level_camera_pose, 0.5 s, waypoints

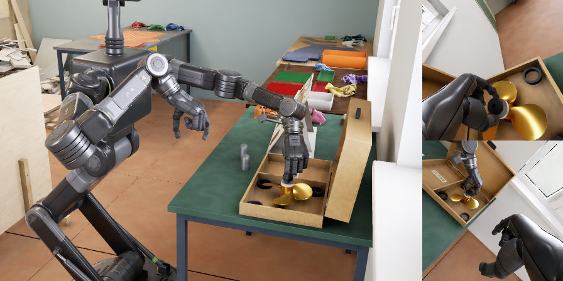R -47 474 1275, 0 100 0, 99 0 -11, 41, tips 15 8 124, 15 85 126, 6 43 74, -10 40 66, -21 39 60. L 261 655 1390, 0 100 1, 0 -1 100, 14, tips 7 -26 124, 25 -66 125, 6 -45 69, -10 -42 62, -21 -41 56. Base. Camera 1556, 1 36 93, 100 -2 0
R488619569500600500599500489041t500500500i500500500m500500500r500500500l500500500 L565664597500600501500499600014t500500500i500500500m500500500r500500500l500500500 B500500500

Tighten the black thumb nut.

Rt499499500 L565664597500600501500499600009t488497500i510502500
